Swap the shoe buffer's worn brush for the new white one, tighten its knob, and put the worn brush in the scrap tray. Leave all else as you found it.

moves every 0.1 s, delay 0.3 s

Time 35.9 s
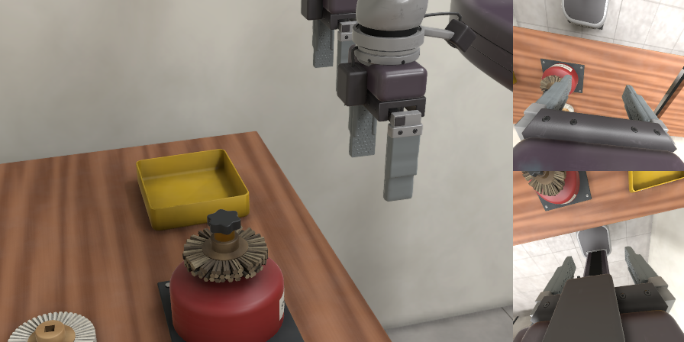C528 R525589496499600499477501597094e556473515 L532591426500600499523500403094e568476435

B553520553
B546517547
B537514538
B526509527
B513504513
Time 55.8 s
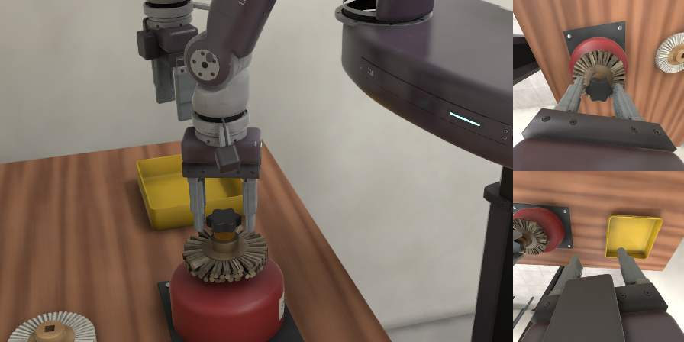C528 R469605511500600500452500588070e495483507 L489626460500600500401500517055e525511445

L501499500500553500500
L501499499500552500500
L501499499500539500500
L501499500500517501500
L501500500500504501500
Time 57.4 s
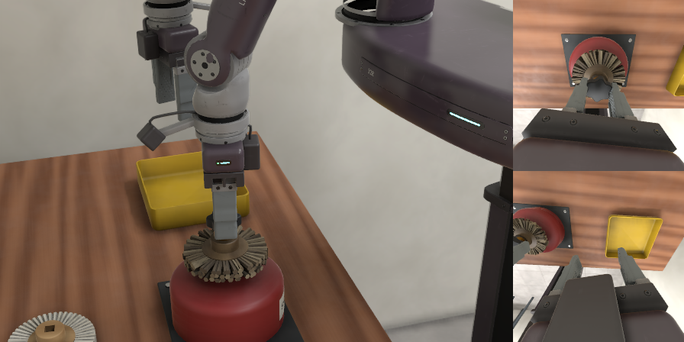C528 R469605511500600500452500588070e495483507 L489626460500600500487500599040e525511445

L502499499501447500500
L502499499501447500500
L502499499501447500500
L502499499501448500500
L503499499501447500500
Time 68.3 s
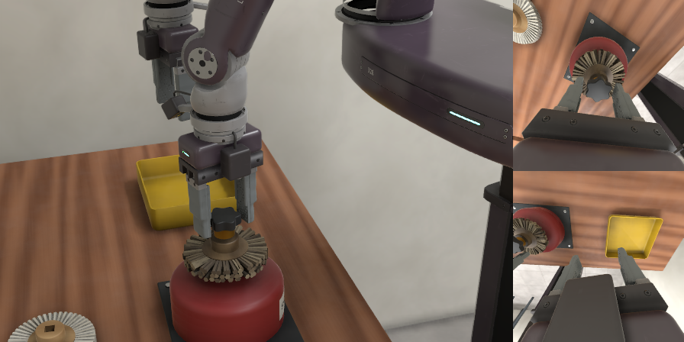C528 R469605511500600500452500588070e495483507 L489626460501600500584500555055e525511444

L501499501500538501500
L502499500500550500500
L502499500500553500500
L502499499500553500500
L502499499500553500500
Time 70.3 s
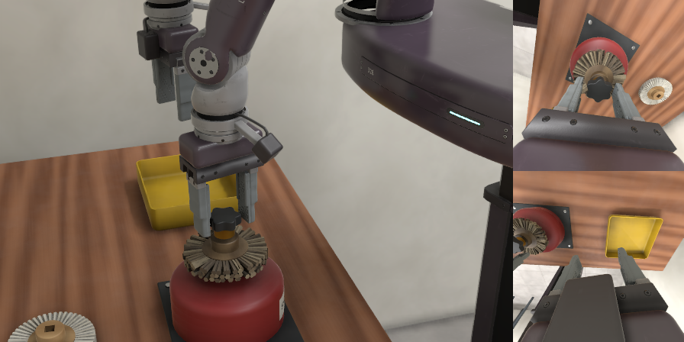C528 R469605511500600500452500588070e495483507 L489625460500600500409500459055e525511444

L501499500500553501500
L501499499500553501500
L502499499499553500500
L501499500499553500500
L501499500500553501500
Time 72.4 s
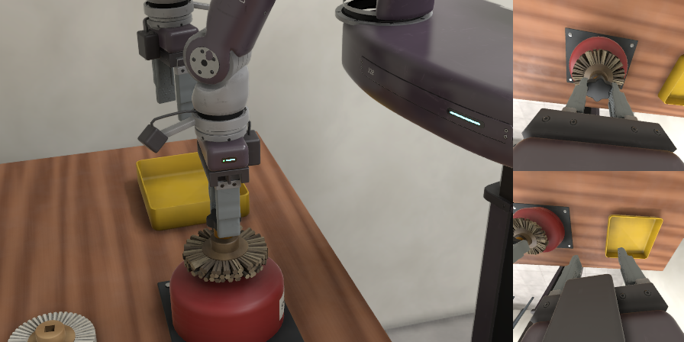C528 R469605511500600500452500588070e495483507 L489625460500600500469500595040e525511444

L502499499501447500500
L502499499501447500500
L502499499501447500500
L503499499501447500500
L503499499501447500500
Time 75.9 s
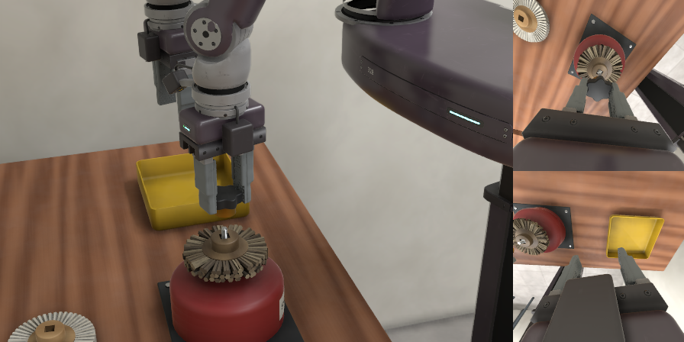C528 R470606509500600500452500588070e495484505 L490616457499600501584500554040e529502441

R522515451 L515499451
R522515451e506514459 L515500451e501496484
R521515452 L514500452e501494471
R518512456 L514500455499500500500
R516509462 L512499460
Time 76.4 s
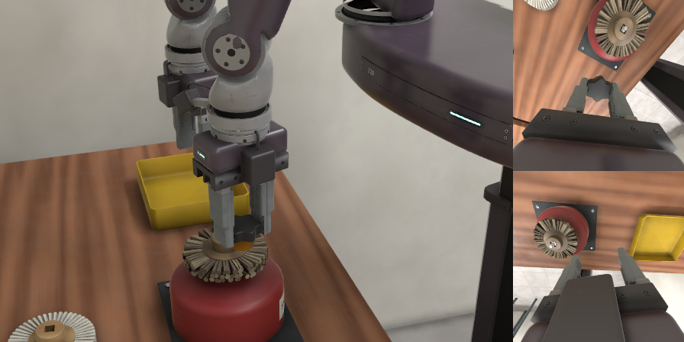C528 R478613487500600500452500588070e493488487 L496613435500600501584500554040e531496426

R511506472500500500500 L509499469
R506503482 L507499478
R503501491 L504500488
Re517503509
Re515502511
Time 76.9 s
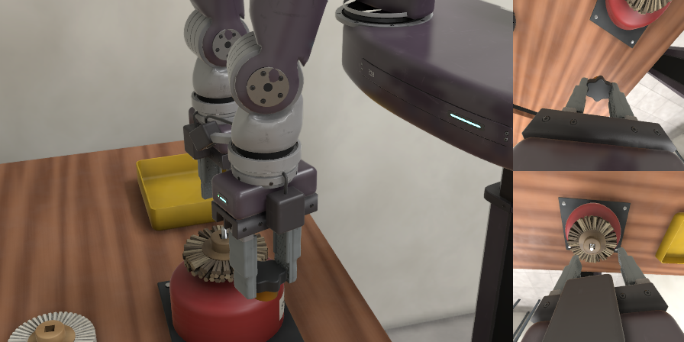C528 R489621462500600500452500588070e496495467 L502613410500600501584500554040e532493412

R500499500e514502510 L501499501
Re513502509
Re513502509
Re512502509 L501499500
Re512502509
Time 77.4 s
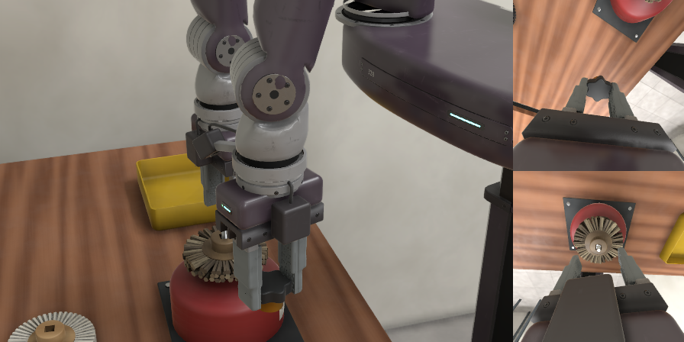C528 R489622460500600500452500588070e497496466 L503614407500600500584500554040e532493410

Re512502509
Re512502508
Re512502508 L501499501
Re512502508
Re512502508
Re512502508
Re512502508
Re512502508
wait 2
R499513500500500500488
R498525500
R498525500
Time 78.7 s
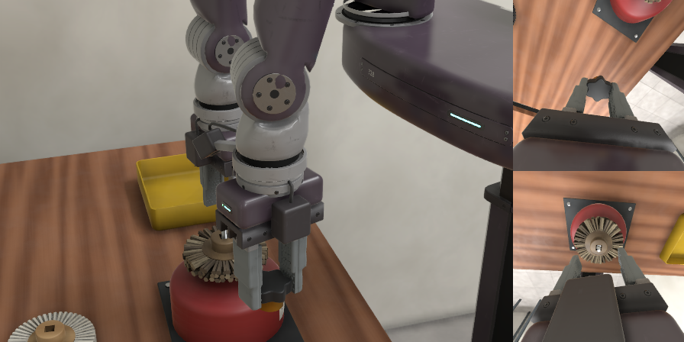C528 R489622460500600500452500588070e497496466 L503614407500600500584500554040e532493410

R499518500
R500509500 L501499501
hold
hold
R501499500500500501460
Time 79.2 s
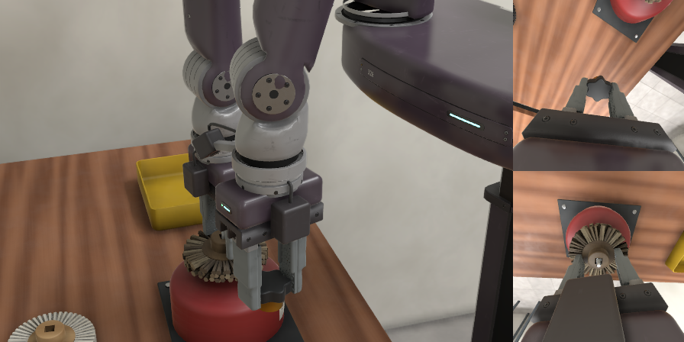C528 R488632460501600500452500588058e495506465 L503614407500600500584500554040e532493410

R501499500500500501460
R501499500500500500460
R501499500500500500490
R501499500500500500490
R501499500500500500490 L501499500
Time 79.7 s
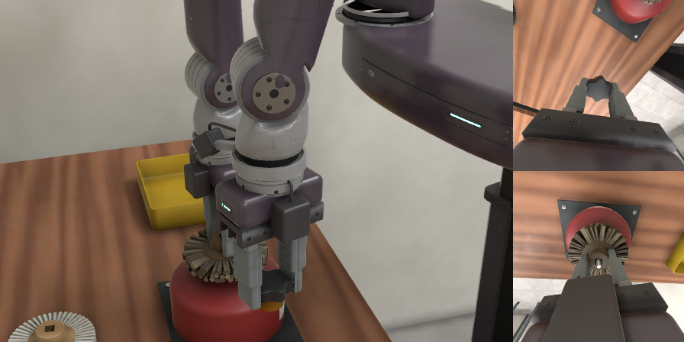C528 R488632460500600500452500588037e495506465 L503614407500600500584500554040e532493410

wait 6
R501500501
hold
hold
R500494501
R500487501
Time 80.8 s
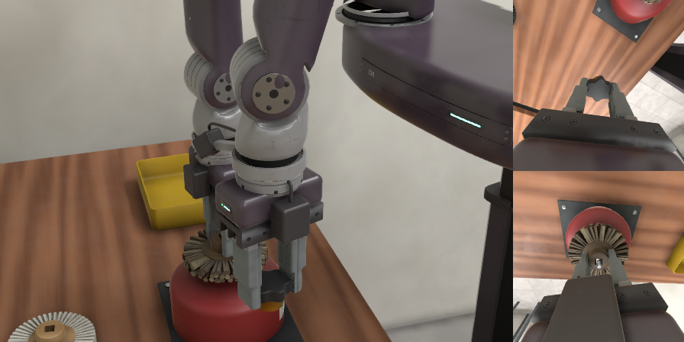C528 R488632460500600500452500588036e495506465 L503614407500600500584500554040e532493410

R501480500
R501477500
R500472500
R500469502
R499472513
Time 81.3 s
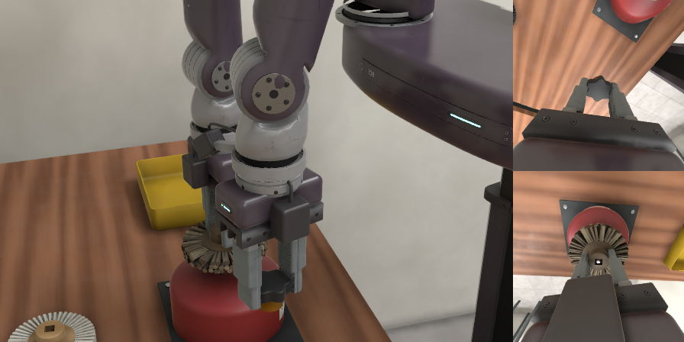C528 R488628460500600500452500588036e495502465 L503614407500600500584500554040e532493410

R496477525
R493487537
R491496545
R489503550
R488506553
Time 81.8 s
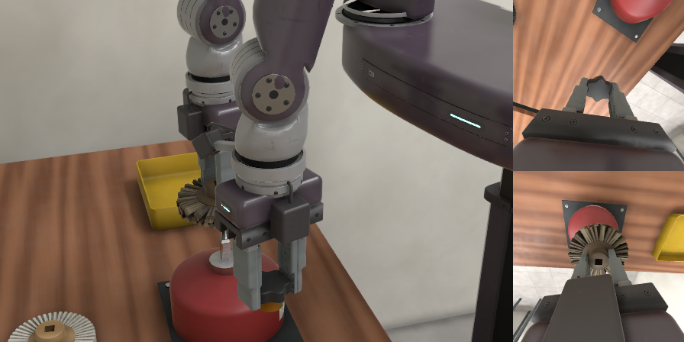C528 R487613465500600500452500588036e497488472 L503614407500600500584500554040e532493410

R488508553
R487510552500500500500e495513545
R487513551e496516544 Le499500500
R486515550e499518542 Le498500500
R486516550e500519541 Le498500500
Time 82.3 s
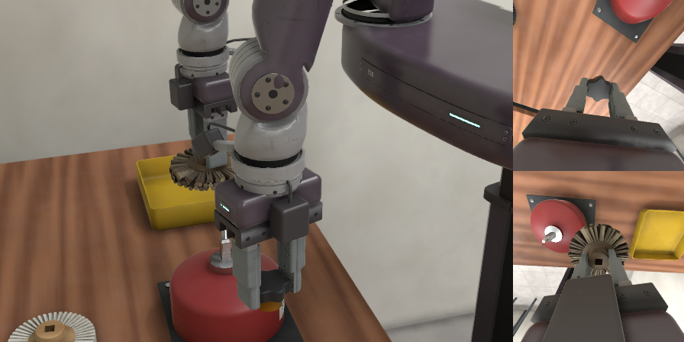C528 R481616493500600500452500588036e489490494 L503614407500600500584500554040e532493410

R488517550e498521541 Le498500500
R489518550e498522539 Le498500500
R490520549
R491522547
R492522542
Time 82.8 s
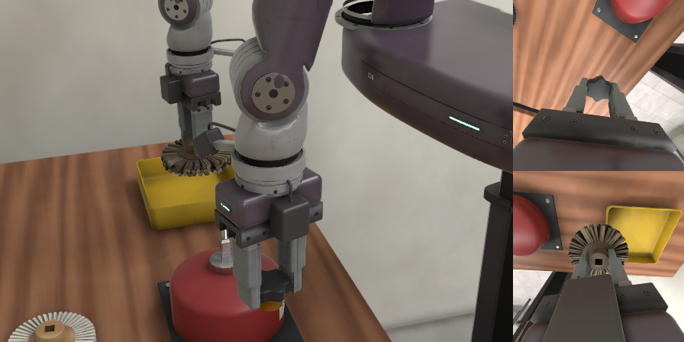C528 R474625521501600499452501588036e486500517 L503614407500600500584500554040e532493410

R495523528
R499523514
R500514504
hold
hold
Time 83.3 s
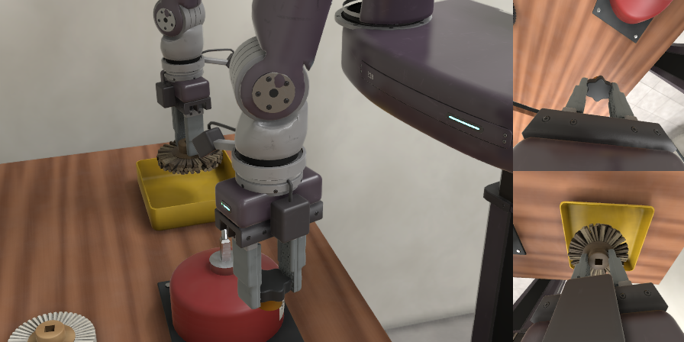C528 R469638543501600499452501588036e485513534 L503614407500600500584500554040e532493410

R502498500
hold
hold
R501508500
R501518499
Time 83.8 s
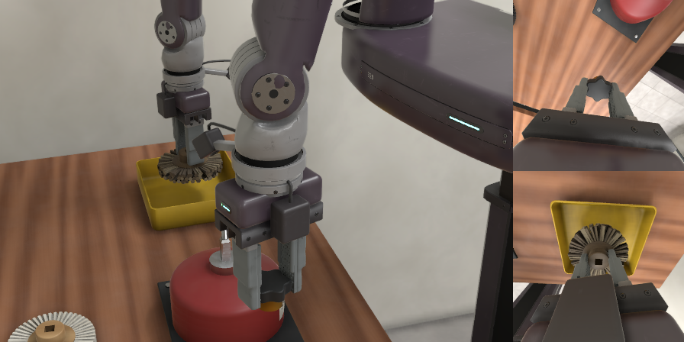C528 R469642544500600500452500588036e484517536 L503614407500600500584500554040e532493410

R501520499
R501517500
R502514500
R502512499
R501510499
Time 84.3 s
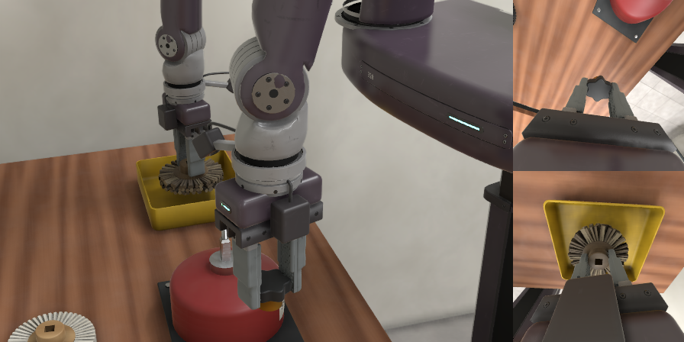C528 R469648545500600500452500588036e483523536 L503614407500600500584500554040e532493410

R502508499
R501505500
R501503500
R501501500
hold
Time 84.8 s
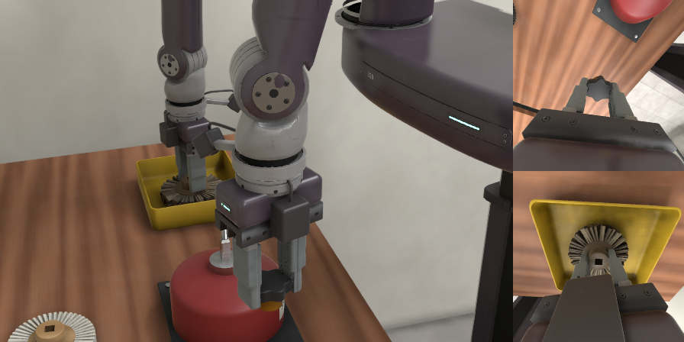C528 R469655544500600500452500588036e482530537 L503614407500600500584500554040e532493410

hold
hold
R501499500500500500500
hold
hold
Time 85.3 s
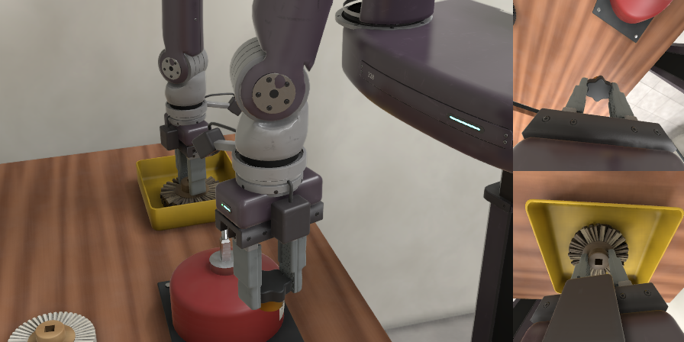C528 R469656545500600501452499588036e482531537 L503614407500600500584500554040e532493410

hold
R501498500
hold
hold
hold
R501499499500500500522
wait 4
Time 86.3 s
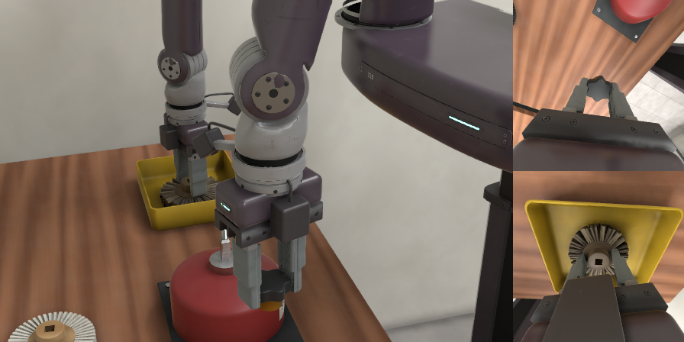C528 R469656545500600500452500588058e482531537 L503614407500600500584500554040e532493410

hold
R502485500500500500512
R502470498
R499461490
R495461480
R489472468
R485486457499501500500
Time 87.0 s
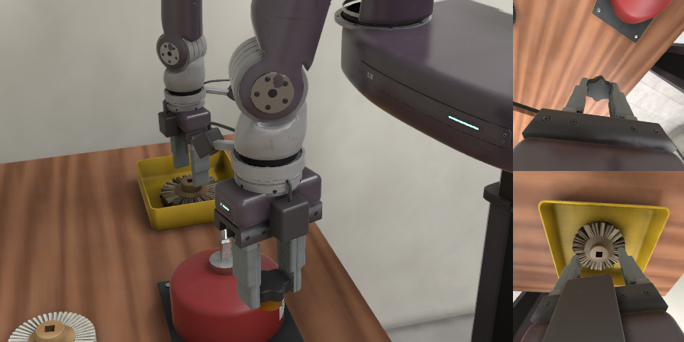C528 R469648544500600501452499588070e483525536 L503614407500600500584500554040e532493410

R484495452
R484500451
R484502451
R485503451500500500500
R485503450
